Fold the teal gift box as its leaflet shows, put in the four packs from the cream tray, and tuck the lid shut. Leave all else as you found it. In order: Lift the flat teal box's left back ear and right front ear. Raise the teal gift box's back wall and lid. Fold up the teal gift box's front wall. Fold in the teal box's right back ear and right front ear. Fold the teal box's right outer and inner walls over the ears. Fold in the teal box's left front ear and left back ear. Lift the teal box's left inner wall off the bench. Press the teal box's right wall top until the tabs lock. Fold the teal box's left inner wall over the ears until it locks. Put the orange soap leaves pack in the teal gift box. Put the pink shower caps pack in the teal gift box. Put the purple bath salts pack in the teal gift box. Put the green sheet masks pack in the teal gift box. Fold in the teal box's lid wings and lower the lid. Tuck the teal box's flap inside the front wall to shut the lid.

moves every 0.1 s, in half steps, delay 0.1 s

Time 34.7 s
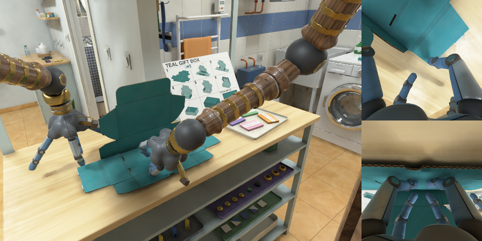C527 R472621423457566561415447499037t500474677i528501677m500530679r470500679e589537424 L407616421503600505542503409050t500535679i645498658m500465679r354500657e404496325

Rt500481506i510491504 L533516470490512515500i502504498e506498519
L524512479492506515500
hold
L512510497497508504500i499507501
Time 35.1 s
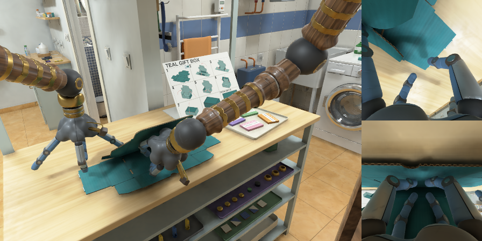C527 R472620423457566561416446499041t500470679i528497678m500530679r470500679e590537424 L412618415495600499537501407050t500535679i648496656m500465679r354500657e404495327

L499502510498508500500
L487492524500508496500i499508501
L472486534502504496500i500508500
L460482539502496498500
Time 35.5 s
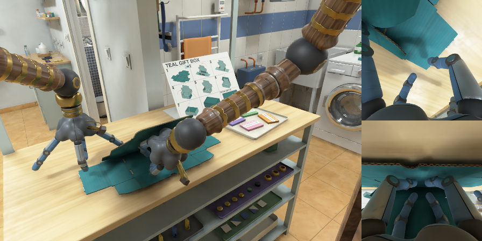C527 R472620423457566561415447499041t500469678i528497678m500530679r470500679e590537424 L411618418499600499536500407050t500535679i646500657m500465679r354500657e405496328

L458488537500490500500
L459498529500488502500i498502501e513496541
L460504519500488504500i498501501
L459502509500490502500i499498501
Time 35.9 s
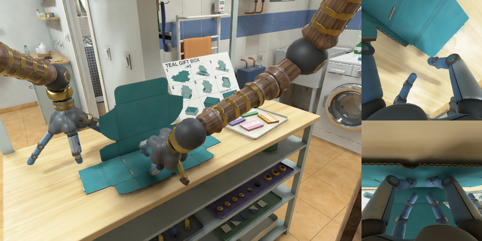C527 R472620423457567561415447499041t500469678i528497678m500530679r470500679e590537424 L401616426501600500544499410050t500535679i646505657m500465679r354500657e408495335

L457498493500490502500i500496500
L449490478502488502500i500496500
L441478459502484502500i500497500
L439472447500484500500e475484457
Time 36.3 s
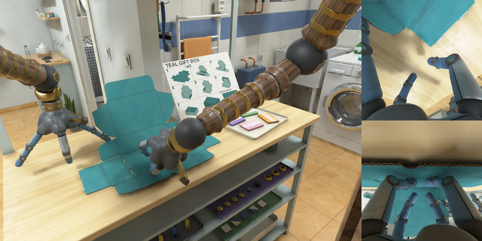C527 R472620423457567561415447499041t500469678i528497678m500530679r470500679e590537424 L391616424500600500550500414050t500535679i645502658m500465679r354500657e407495334

L461480462
L488492487500498500500
L504500502
hold
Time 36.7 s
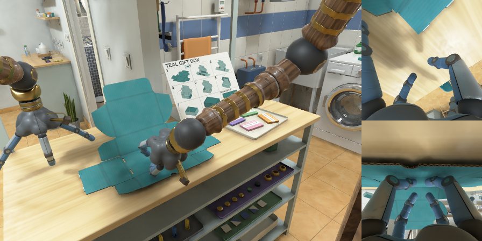C527 R472620423457566561415447499041t500469679i528496678m500530679r470500679e590537424 L382612417501600501556500417050t500535679i646500657m500465679r354500657e403493326

hold
L502498498
hold
L500500498
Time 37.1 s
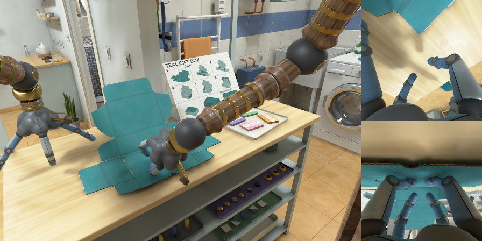C527 R472620423457567561415447499041t500469678i528496678m500530679r470500679e590537424 L382612417500600500556500417050t500535679i646500657m500465679r354500657e403493327

hold
hold
hold
hold
L531486472498502504500
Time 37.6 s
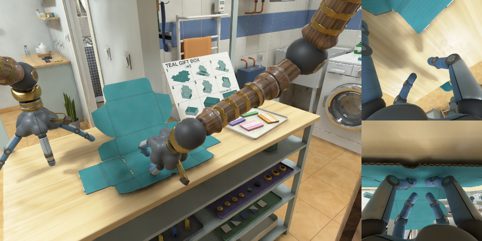C527 R472620423457567561415447499041t500469678i528496678m500530679r470500679e590537424 L382612417500600500556500417050t500535679i646500657m500465679r354500657e403493327

L562476446495506507500e473482447
L576480448493506511500e479480462
L582488466492504513500e493488493
L593498489488504514500e508498529
